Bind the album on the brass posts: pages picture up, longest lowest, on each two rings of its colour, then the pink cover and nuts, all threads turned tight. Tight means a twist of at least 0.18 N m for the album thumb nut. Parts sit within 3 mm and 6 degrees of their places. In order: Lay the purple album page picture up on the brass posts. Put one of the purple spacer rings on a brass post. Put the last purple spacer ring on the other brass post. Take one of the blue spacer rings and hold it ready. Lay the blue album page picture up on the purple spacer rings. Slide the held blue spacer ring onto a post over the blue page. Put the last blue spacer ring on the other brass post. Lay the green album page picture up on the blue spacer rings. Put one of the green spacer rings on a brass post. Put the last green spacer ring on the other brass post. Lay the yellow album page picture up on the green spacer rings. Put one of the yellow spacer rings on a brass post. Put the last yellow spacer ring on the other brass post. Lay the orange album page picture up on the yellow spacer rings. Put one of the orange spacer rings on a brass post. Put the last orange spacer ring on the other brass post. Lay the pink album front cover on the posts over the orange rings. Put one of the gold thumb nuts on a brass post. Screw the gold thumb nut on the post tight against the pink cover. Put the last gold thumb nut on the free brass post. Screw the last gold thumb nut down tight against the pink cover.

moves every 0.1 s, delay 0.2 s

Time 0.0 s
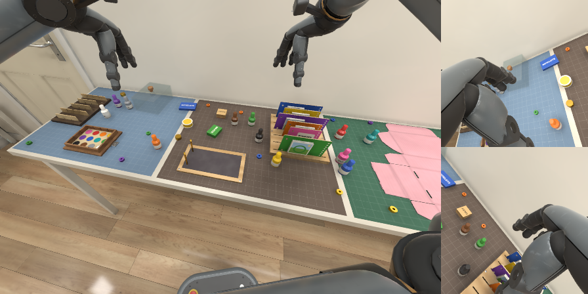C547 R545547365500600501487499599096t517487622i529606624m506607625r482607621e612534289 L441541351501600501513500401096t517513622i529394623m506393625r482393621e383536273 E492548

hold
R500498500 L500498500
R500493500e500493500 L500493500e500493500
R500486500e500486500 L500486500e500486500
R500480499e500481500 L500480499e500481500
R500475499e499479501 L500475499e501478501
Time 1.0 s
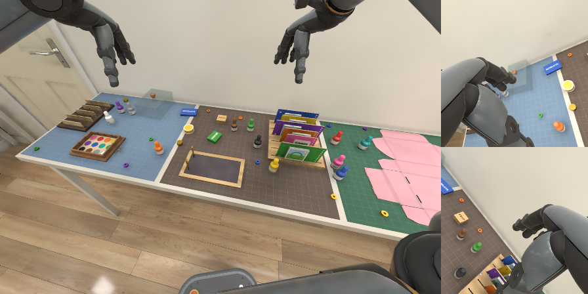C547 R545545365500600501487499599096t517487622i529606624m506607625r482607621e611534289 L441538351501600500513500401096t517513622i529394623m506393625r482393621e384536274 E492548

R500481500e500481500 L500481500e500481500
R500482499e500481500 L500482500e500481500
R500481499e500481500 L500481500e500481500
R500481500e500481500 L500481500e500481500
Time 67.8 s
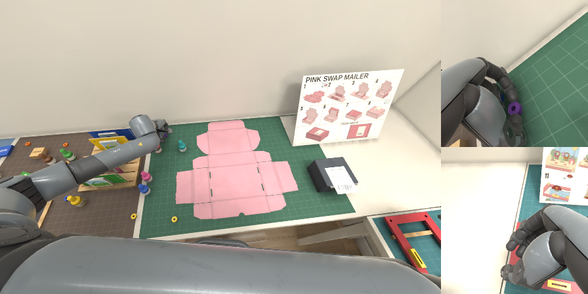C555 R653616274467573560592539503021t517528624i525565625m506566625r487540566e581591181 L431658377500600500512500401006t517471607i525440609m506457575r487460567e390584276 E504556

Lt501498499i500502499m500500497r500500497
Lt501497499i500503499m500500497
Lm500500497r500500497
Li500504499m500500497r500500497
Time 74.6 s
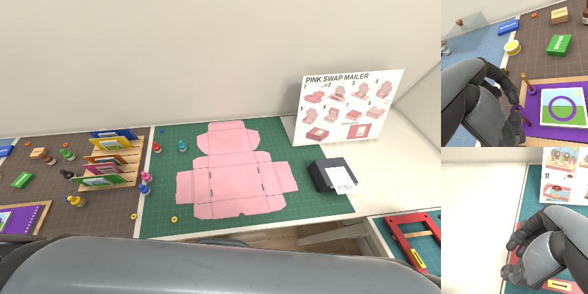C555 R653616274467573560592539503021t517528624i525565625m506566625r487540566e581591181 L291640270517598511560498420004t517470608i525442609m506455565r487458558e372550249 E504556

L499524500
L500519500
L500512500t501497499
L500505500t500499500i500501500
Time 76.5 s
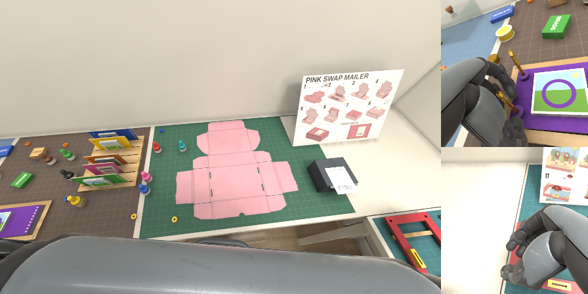C555 R653616274467573560592539503021t517528624i525565625m506566625r487540566e581591181 L290653270517598511560499420015t517475607i526431609m506456575r487460566e375569244 E504556

L500462501
L502457501
L507452506500499500500
L515455512499498500500
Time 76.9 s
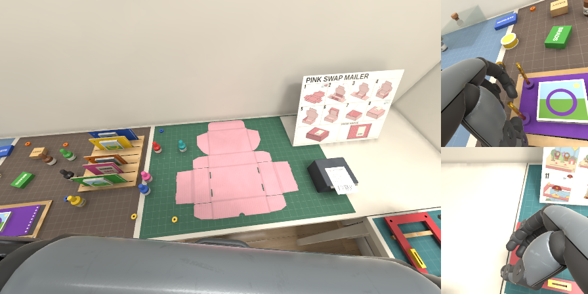C555 R653616274467573560592539503021t517528624i525565625m506566625r487540566e582591181 L290644270517598511560499420015t517476607i526431609m506456575r487460566e372555248 E504556

L529468525499496500500
L541483537499495501500
L547490543498495501500
L546491541498495500500e515468480
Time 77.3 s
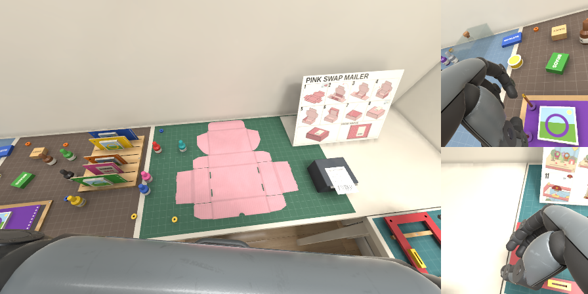C555 R653616274467573560592539503021t517528624i525565625m506566625r487540566e582591181 L294627274515598510562499421015t517476607i526431609m506456575r487460566e375528246 E504556

L535494531499497500500
L522497519499498500500
L516499514499498500500
L515499514500498500500
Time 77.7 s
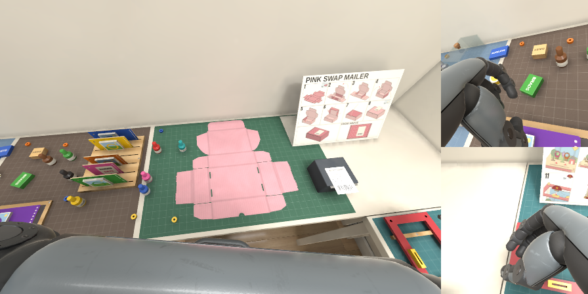C555 R652616274467573560592539503021t517528624i525565625m506566625r487540566e581591181 L314621292512599510568499427015t517476607i526431609m506456575r487460566e380513239 E504556

L516498515500498500500
L516497514499498500500
L516498513
L515499512500499500500e499519472
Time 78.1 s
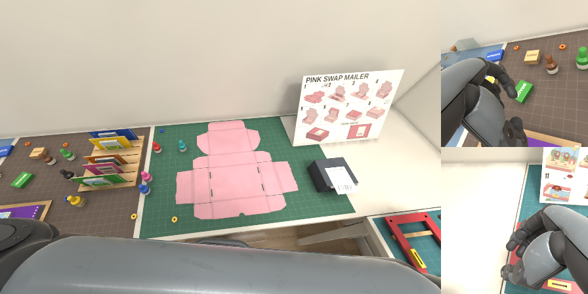C555 R653616274467573560592539503021t517528624i525565625m506566625r487540566e582591181 L320621297512599509570498429015t517476607i526431609m506456575r487460566e382512234 E504556

L514500512500498500500e499518478
L514499513500498500500
L514498513499499501500
L514498514499499501500
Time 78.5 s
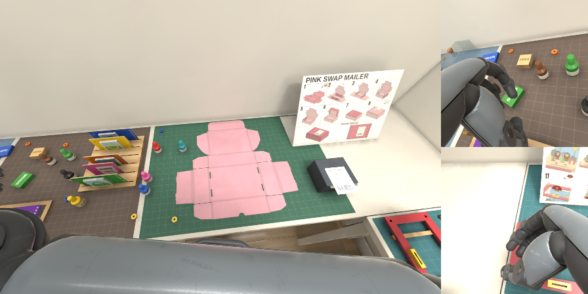C555 R653616274467573560592539503021t517528624i525565625m506566625r487540566e581591181 L327620303512599509572498431015t517476607i526431609m506456575r487460566e382518224 E504556

L518498517500498501500e499504500
L530497527500496501500e497501507
L542497536499495501500
L548497541498494501500
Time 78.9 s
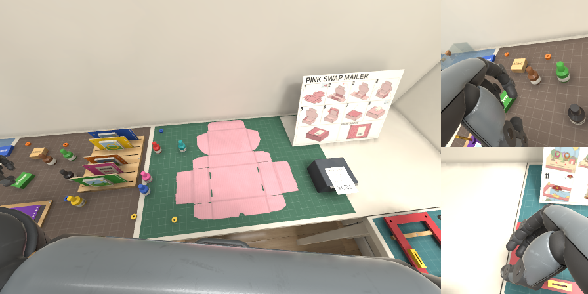C555 R653616274467573560592539503021t517528624i525565625m506566625r487540566e581591181 L334619309510599508574498433015t517476607i526431609m506456575r487460566e382521222 E504556

L548498541498494501500
L548499541498495501500
L549500540498495501500
L549502540499494502500
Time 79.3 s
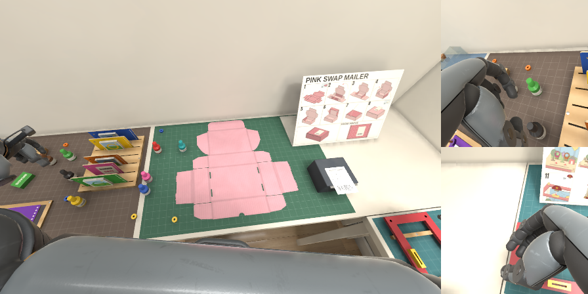C555 R653616274467573560592539503021t517528624i525565625m506566625r487540566e581591181 L353618326508599507579498439015t517476607i526431609m506456575r487460566e378523230 E504556

L549503540499494502500
L549504540498495501500
L549504539498495501500
L549505538498495502500
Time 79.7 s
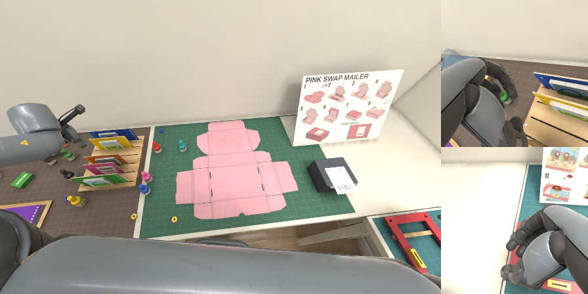C555 R653616274467573560592539503021t517528624i525565625m506566625r487540566e581591181 L374619343505600505584499446015t517476607i526431609m506456575r487460566e376525250 E504556

L550507538498494502500e518507561
L549508538499494502500e526507562
L550508538499495502500
L549509537498495501500
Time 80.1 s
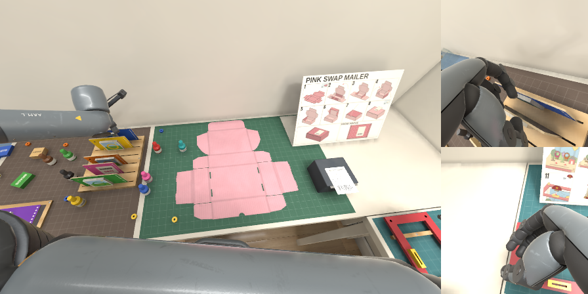C555 R653616274467573560592539503021t517528624i525565625m506566625r487540566e581591181 L395621360503600503589498454015t517476607i526431609m506456575r487460566e380528275 E504556

L547512536499495501500
L541523531499496501500
L531534523499497501500e536525534
L518542513500498501500e528526523
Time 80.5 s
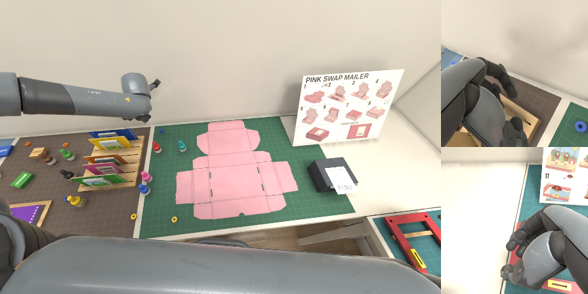C555 R653616274467573560592539503021t517528624i525565625m506566625r487540566e581591181 L416625376501600501592499461015t517476607i526431609m506456575r487460566e395533299 E504556

Re500501499 L507545505e519526513
L501539500e511524507
L500527500e508516504
L500514500
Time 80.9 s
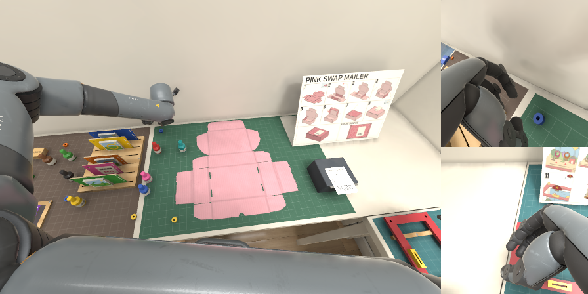C555 R652616274467573560592539503021t517528624i525565625m506566625r487540566e581591181 L425642383500600499594500465015t517476607i526431609m506456575r487460566e407545309 E504556

hold
hold
hold
hold
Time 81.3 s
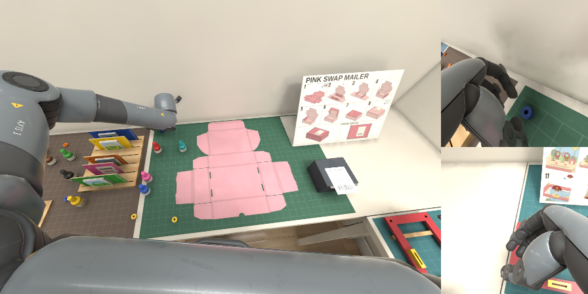C555 R653616274467573560592539503021t517528624i525565625m506566625r487540566e581591181 L426650383500600500594500465015t517476607i526431609m506456575r487460566e410549311 E504556

L500507501
L500514501
L500516501
L500515500
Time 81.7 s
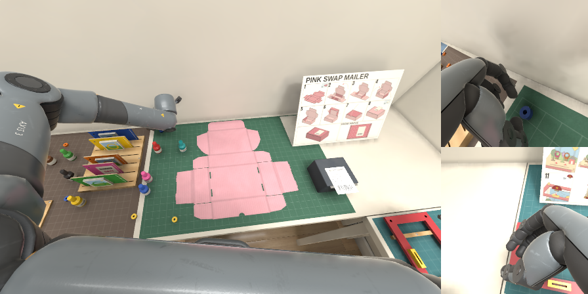C555 R653616274467573560592539503021t517528624i525565625m506566625r487540566e581591181 L426652383500600500593500465015t517476607i526431609m506456575r487460566e410550311 E504556

L500512500
L500509499
L500504500
hold
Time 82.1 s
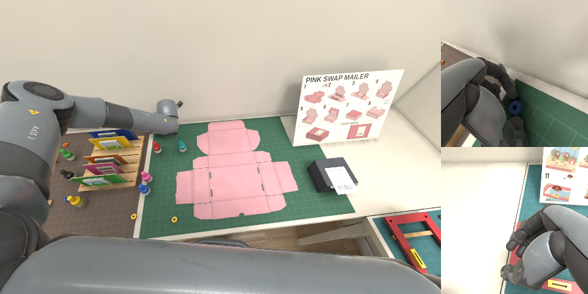C555 R653616274467573560592539503021t517528624i525565625m506566625r487540566e581591181 L426657383500600500594500465015t517476607i526432609m506456575r487460566e412554311 E504556

hold
Lt500498501i500502501
Lt500496500i499504500
hold
Lt500496500i499505500
hold
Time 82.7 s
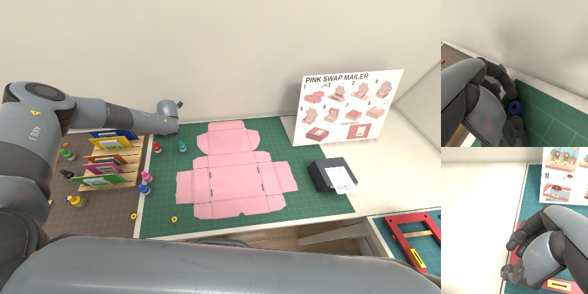C555 R653616274467573560592539503021t517528624i525565625m506566625r487540566e581591181 L426658384500600500594500465012t517473607i526434609m506456575r487460566e412555312 E504556

Li499504501
Lt500498500i499504500
Lt500498500i499505500
Lt500502500i500501500
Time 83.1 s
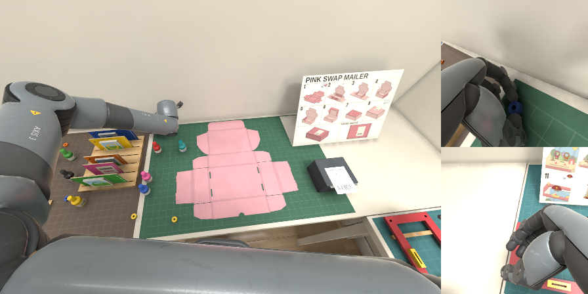C555 R653616274467573560592539503021t517528624i525565625m506566625r487540566e581591181 L426657384500600500594500465007t517471607i525438609m506456575r487460566e412555312 E504556

Lt501499499i500501499m500500499r500500499
Lt501498499i500502499m500500497r500500497
hold
Lt501497500i500503500m500500497r500500497
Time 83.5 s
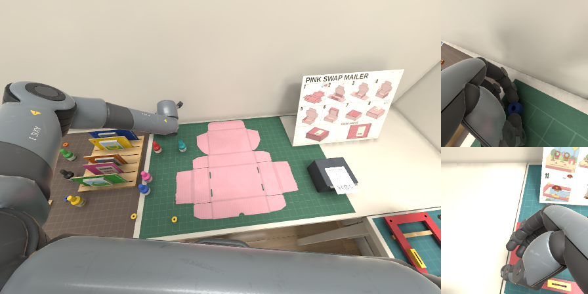C555 R653616274467573560592539503021t517528624i525565625m506566625r487540566e581591181 L425658384500600500594500465006t517471607i525440608m506456574r487460566e412555311 E504556

Lt500497500m500500497r500500497
Li500504499m500500497r500500497
L500502499
L500497499m500500497r500499498
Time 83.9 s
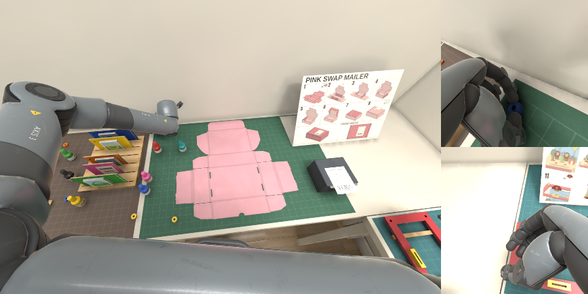C555 R653616274467573560592539503021t517528624i525565625m506566625r487540566e581591181 L425658384500600500594500465005t517470607i525440609m506456570r487460562e412555312 E504556

L500490499
L500478500
L500468498500501500500t501496499m500499498r500499498e489477496
L495458489500507500500e476465488
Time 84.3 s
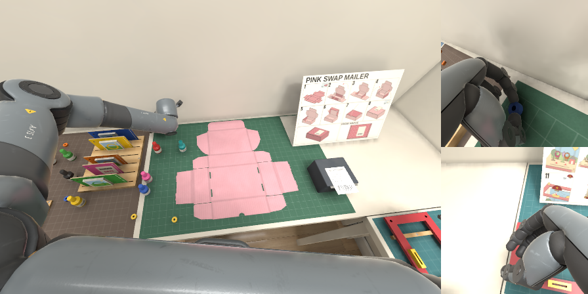C555 R653616274467573560592539503021t517528624i525565625m506566625r487540566e581591181 L426655383500600500593500464005t517470607i525440609m506456567r487459559e411554311 E504556

L490453477500515500500e464460475
L484459463499525499500
L480471452499531499500
L479476449499533499500
